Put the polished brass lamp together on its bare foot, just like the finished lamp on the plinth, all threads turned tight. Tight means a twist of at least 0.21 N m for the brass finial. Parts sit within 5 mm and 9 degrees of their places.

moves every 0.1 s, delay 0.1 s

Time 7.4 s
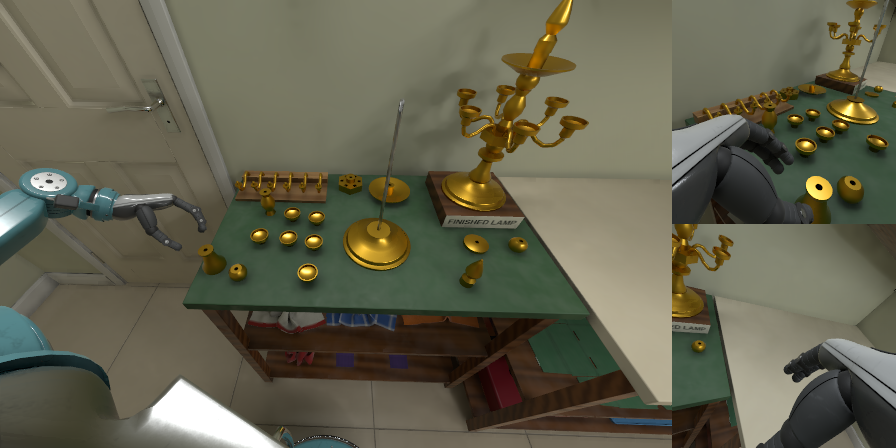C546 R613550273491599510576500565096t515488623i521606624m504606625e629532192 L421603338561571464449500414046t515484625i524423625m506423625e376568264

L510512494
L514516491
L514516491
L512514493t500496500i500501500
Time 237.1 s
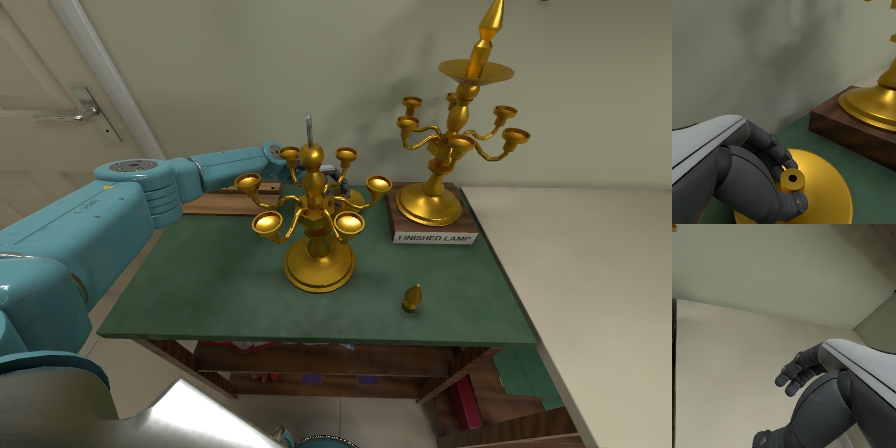C546 R614550274492599510576500565053t515513624i524580625m506580625e629529191 L505617385558574466450500414021t515472625i524436626m506436626e428562323

Lt501480494i498510496m500509496
L500501499t503468487i497515494m499514493
Lt504466485i498517493m499515493
Li498518493m499516493
Li497519493
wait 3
L500500500
hold
L500500499
hold
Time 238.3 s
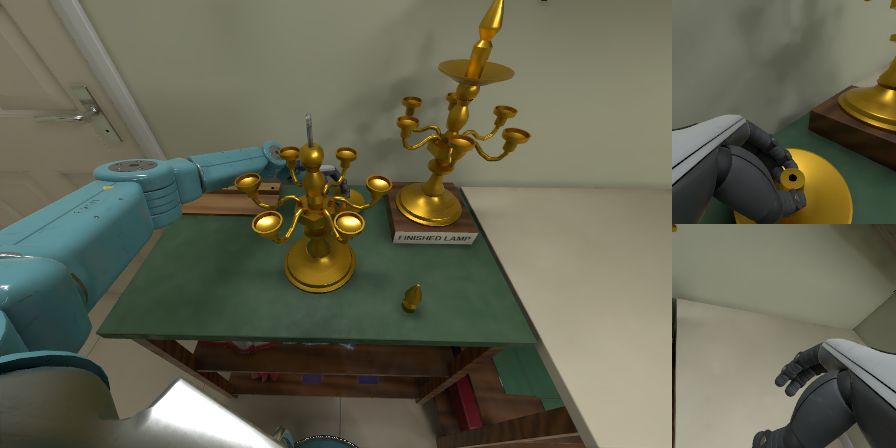C546 R614550274492599510576500565053t515513624i524580625m506580625e629529191 L505617385558574467450500414017t515470624i524437626m507437625e428562323

hold
hold
L500491500
L500481500
L502476504
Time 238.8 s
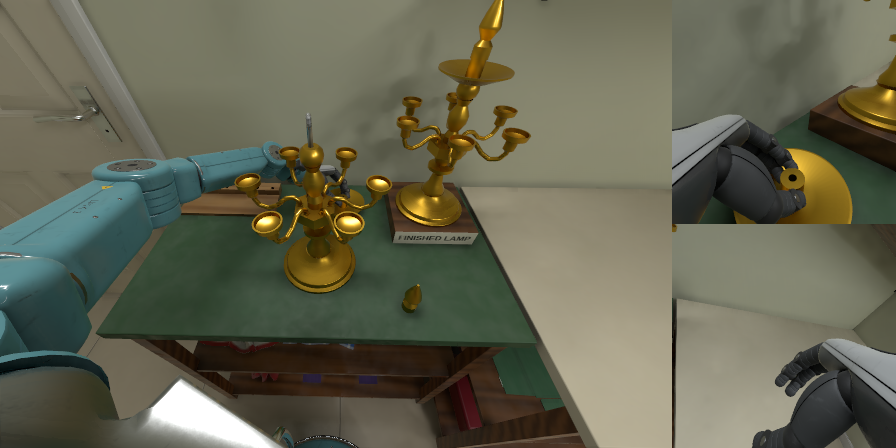C546 R614550274492599510576500565053t515513624i524580625m506580625e629529191 L505616385557575466450500414017t515470624i523437626m507437625e427561323

L503476507
L505469510500499500500e505483505
L505458511e503477505
L503449506e498472504
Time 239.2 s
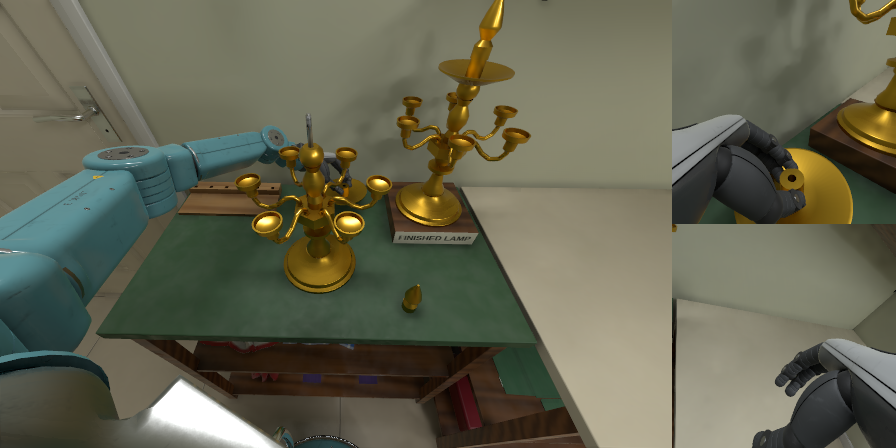C546 R614550274492599510576500565053t515513624i524580625m506580625e629529191 L506606387558575467450500413017t515470624i523437626m507437625e427556324

L501446501e492471500
L499444496e488470498
L498444493e487471496
L496445491e487473496
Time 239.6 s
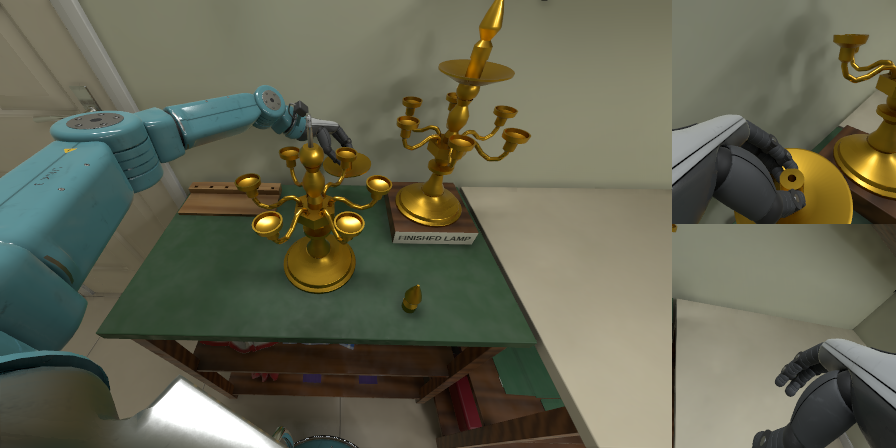C546 R614550274492599510576500565053t515513624i524580625m506580625e629529191 L507585388558575467451500413017t515469624i523437626m507437625e425545325

L495445489e488475496
L494446488500501500500e489476494
L494444487500502499500e491475493
L493445485t506468486
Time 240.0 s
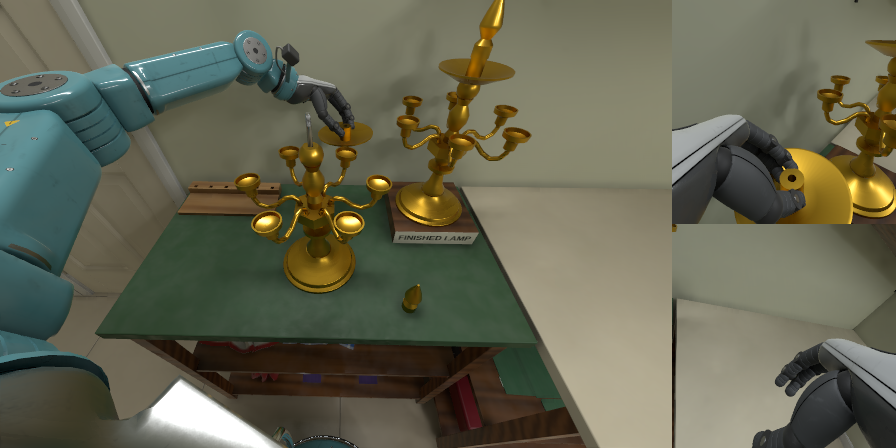C546 R614550274492599510576500565053t515513624i524580625m506580625e629529191 L505562384558575467450500413017t515469624i523437626m507437625e420534323

L493447484500503500500
L492448484500503500500
L491448483499504500500
L490448481499504500500
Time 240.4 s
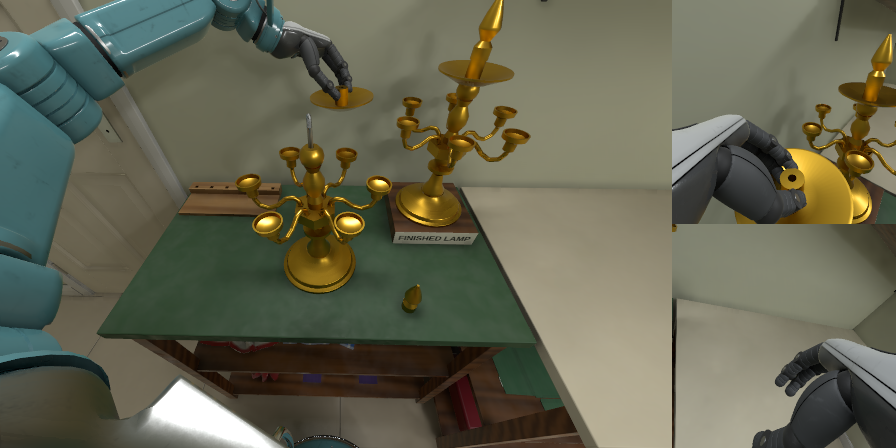C546 R614550275492599510576500565053t515513624i524580625m506580625e629529191 L502541378557575465447501415017t515470624i523437626m507438625e417525320

L490448479500504500500e499479493
L488450477500505500500e499477492
L486453476500506500500
L485461477500506500500
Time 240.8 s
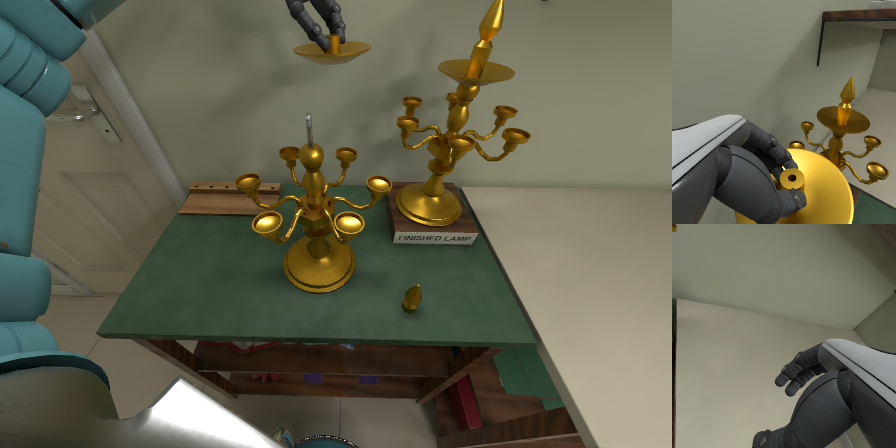C546 R614550274492599510576500565053t515513624i524580625m506580625e629529191 L498520369555574462442500418017t516470624i523437626m506438625e416517317

L485473477500505500500
L485492481500505500500
L486508485500505500500
L488527490499506500500
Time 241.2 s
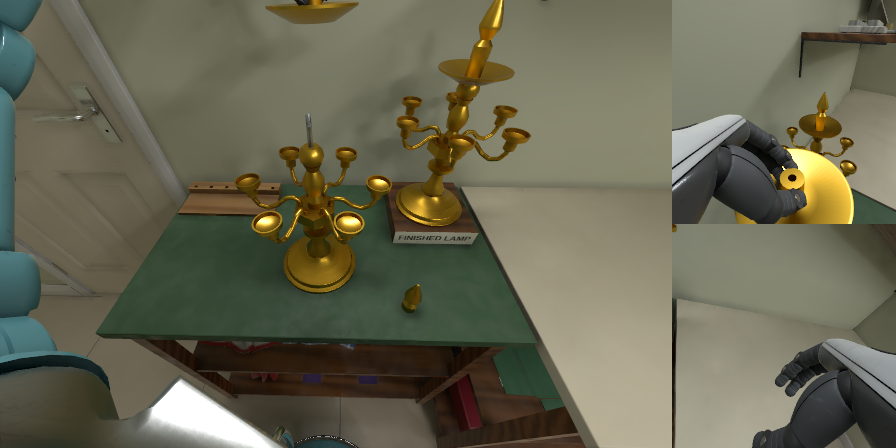C546 R614550274492599510576500565053t515513624i524580625m506580625e629529191 L491509359552575458436500423017t516470624i523437626m506438625e413513315

L489538493499506500500e480521496
L492537497500506500500e484519496
L494528499500504500500e490512497
L498515499
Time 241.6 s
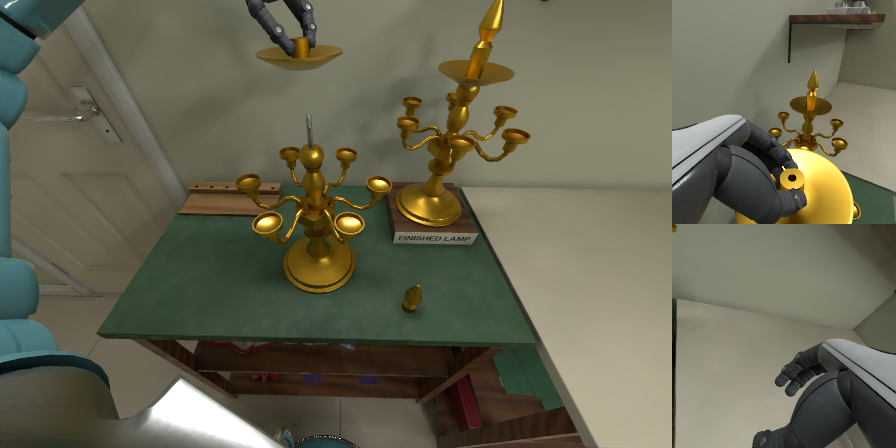C546 R614550275492599510576500565053t515513624i524580625m506580625e629529191 L487522356548575454430500428017t516470624i523437626m506438625e406522313

L500504500500501500500
hold
hold
hold
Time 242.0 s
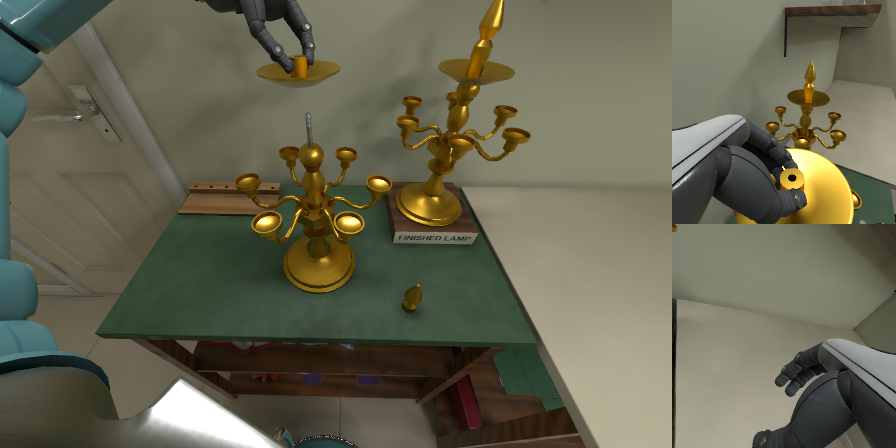C546 R614550274492599510576500565053t515513624i524580625m506580625e629529191 L486526356547575453429500430017t516470624i523437626m506438625e404523313

L502499489501500500500
L504499476502500500500
L506499467503500500500
L507499465503500501500
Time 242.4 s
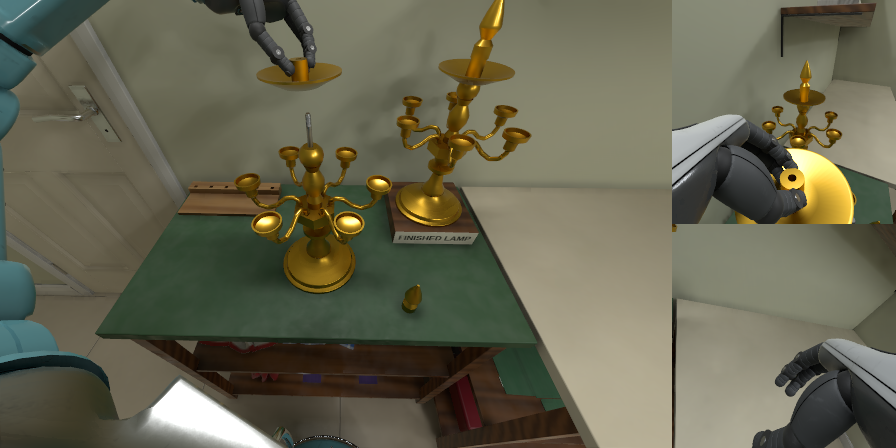C546 R614550274492599510576500565053t515513624i524580625m506580625e629529191 L487526351547575454429501430017t516470624i523437626m506438625e402523311

L507499466503500501500
L506500470503500500500
L503504481502500500500
L501508493
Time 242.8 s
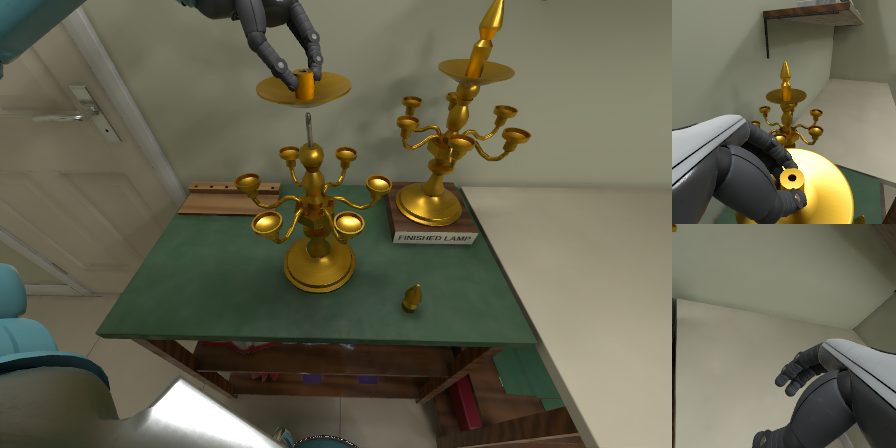C546 R614550274492599510576500565053t515513624i524580625m506580625e629529191 L490527338546578457429504430017t516470624i523437626m506438625e396525307

L500510499
L500511500
L500512500
L500515500
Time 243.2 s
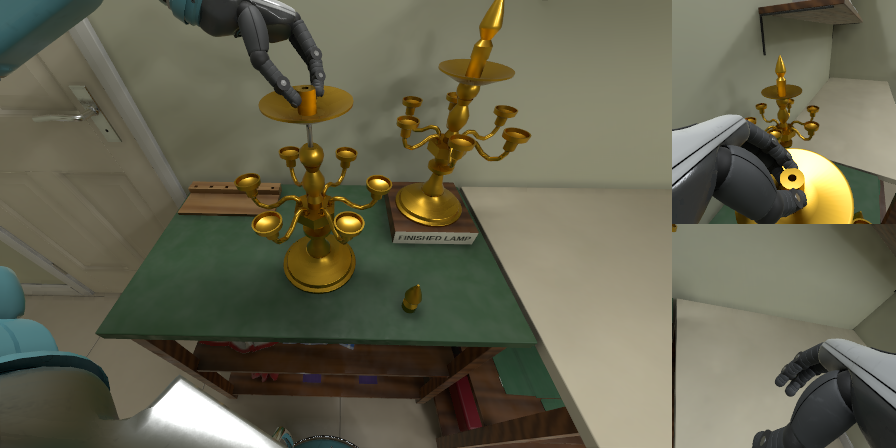C546 R614550274492599510576500565053t515513624i524580625m506580625e629529191 L491531336546578458429504430017t516470624i523437626m506438625e395527306

L500519500
L500520500
L499517499e495503495
L499511499
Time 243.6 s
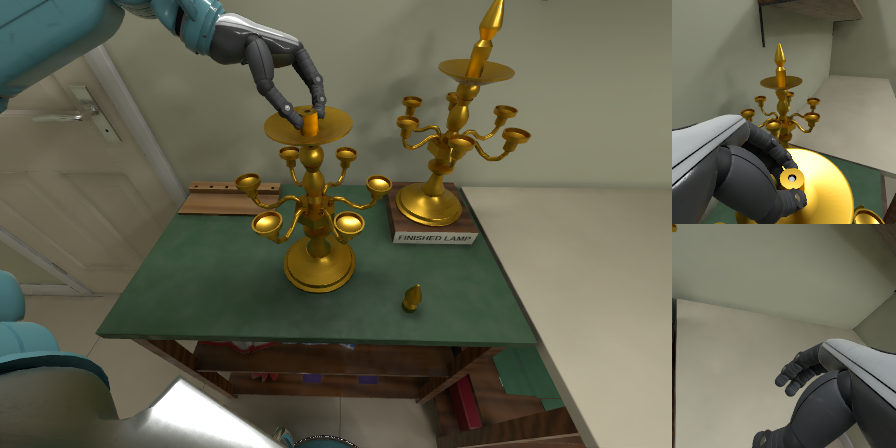C546 R614550274492599510576500565053t515513624i524580625m506580625e629529191 L491539336546578458429504430017t516470624i523437626m506438625e393530305

L500505499
hold
hold
L500500499t502475491i498515495m499512495
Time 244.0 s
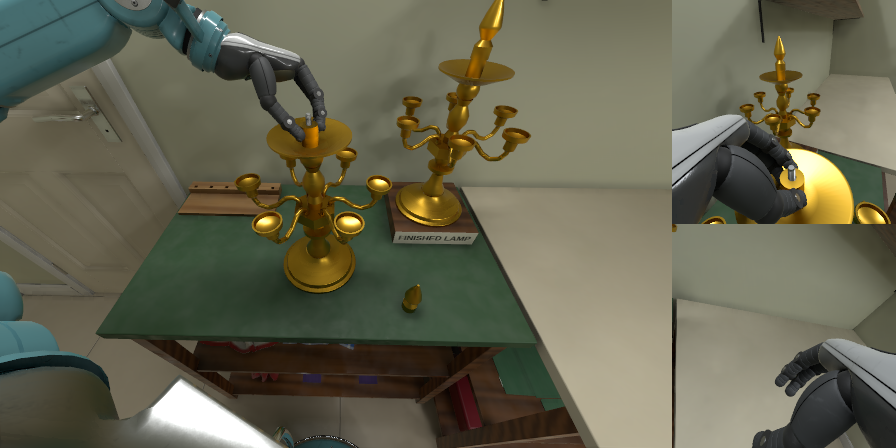C546 R614550274492599510576500565053t515513624i524580625m506580625e629529191 L491542336546578458429504430017t516470624i523437626m506438625e392530304

Lt501491498i499505499m500504499
Lt500501500i500499500m500499500
Lt500501500i500499500
Lt500502500i500498500m500499500
Lt500502500i500498500m500498500
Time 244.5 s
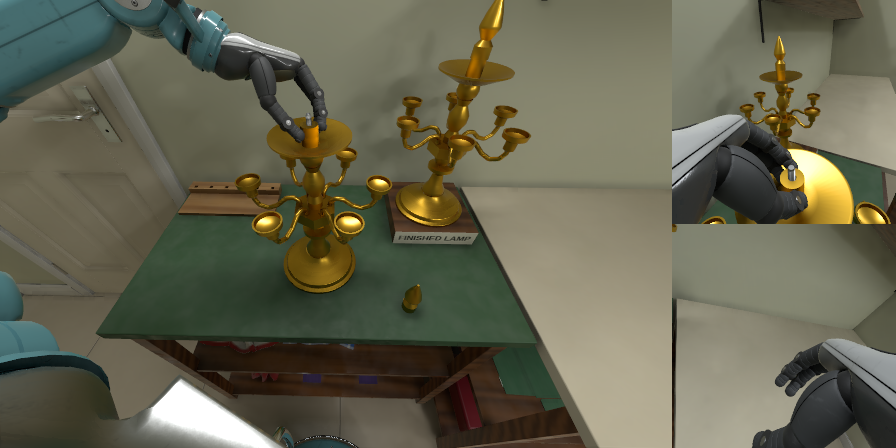C546 R614550274492599510576500565053t515513624i524580625m506580625e629529191 L491542336546578458429504430022t516472624i524434626m506436626e392530304

Lt500505500i500495500m500495500
Lt500509500i500491499m500489499
Li500493499
Lt500504500m500495500
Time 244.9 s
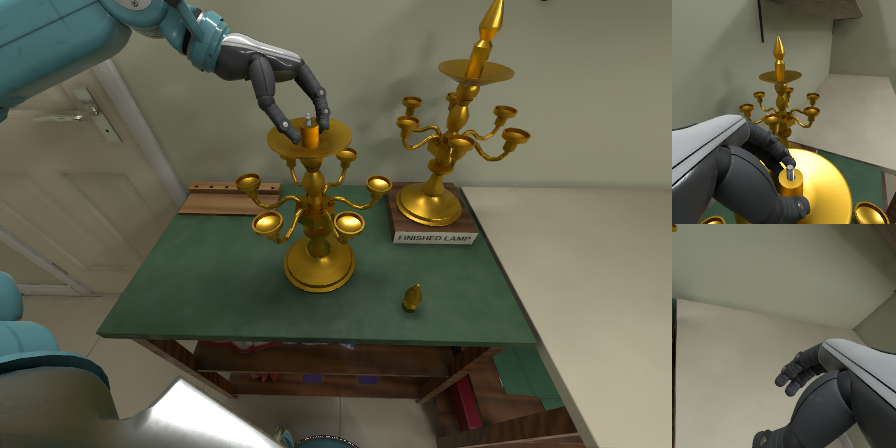C546 R614550274492599510576500565053t515513624i524580625m506580625e629529191 L491542336546578458429504430035t516478624i524428626m506428625e392530304

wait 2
L499499501
L496494504
L493488506
L490482509
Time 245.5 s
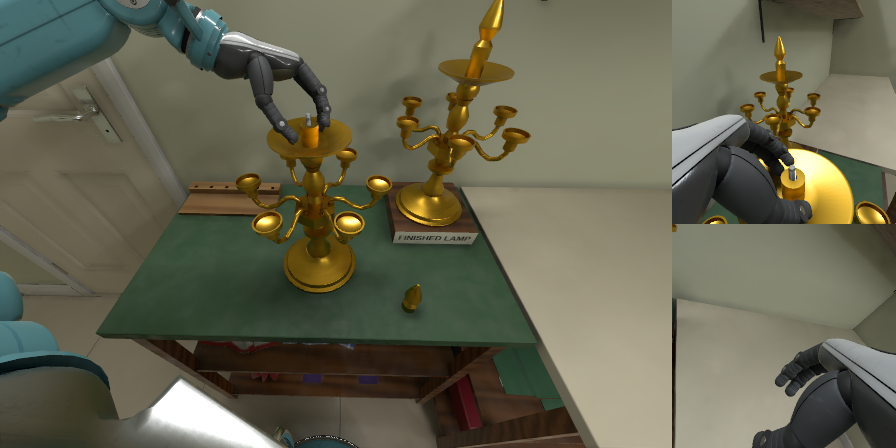C546 R614550274492599510576500565053t515513624i524580625m506580625e629529191 L490541337546578458429504430040t516481624i524425625m506425625e392530304

L488478512
L488480511
L491485508
L495493504
